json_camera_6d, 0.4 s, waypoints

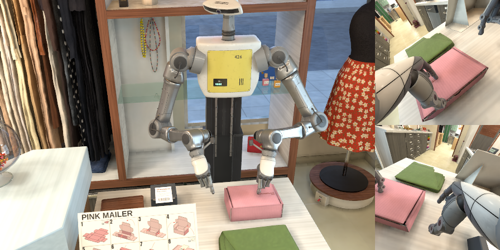R 109 272 1658, 36 82 45, 2 47 -88, 43, tips 12 10 134, 16 91 136, 6 47 80, -11 43 72. L 324 280 1692, -15 80 58, 9 -57 81, 38, tips 12 -12 134, 16 -85 135, 7 -47 74, -11 -45 66. Base. Camera 1118, -3 -89 -45
{"right": {"position": [0.109, 0.272, 1.658], "rotation": [0.932, -0.326, -0.158, 0.015, 0.473, -0.881], "gripper": 0.043, "thumb": [0.012, 0.010, 0.134], "index": [0.016, 0.091, 0.136], "middle": [0.006, 0.047, 0.080], "ring": [-0.011, 0.043, 0.072]}, "left": {"position": [0.324, 0.280, 1.692], "rotation": [-0.985, -0.174, -0.007, 0.095, -0.573, 0.814], "gripper": 0.038, "thumb": [0.012, -0.012, 0.134], "index": [0.016, -0.085, 0.135], "middle": [0.007, -0.047, 0.074], "ring": [-0.011, -0.045, 0.066]}, "base": [0.000, 0.000, 0.000]}

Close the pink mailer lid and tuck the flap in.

{"right": {"position": [0.109, 0.272, 1.658], "rotation": [0.932, -0.326, -0.158, 0.016, 0.473, -0.881], "gripper": 0.043, "thumb": [0.012, 0.010, 0.134], "index": [0.016, 0.091, 0.136], "middle": [0.006, 0.047, 0.079], "ring": [-0.011, 0.043, 0.072]}, "left": {"position": [0.314, 0.296, 1.684], "rotation": [-0.981, -0.192, 0.021, 0.113, -0.484, 0.867], "gripper": 0.037, "thumb": [0.012, -0.013, 0.134], "index": [0.017, -0.087, 0.136], "middle": [0.007, -0.047, 0.074], "ring": [-0.011, -0.045, 0.066]}, "base": [0.000, 0.000, 0.000]}
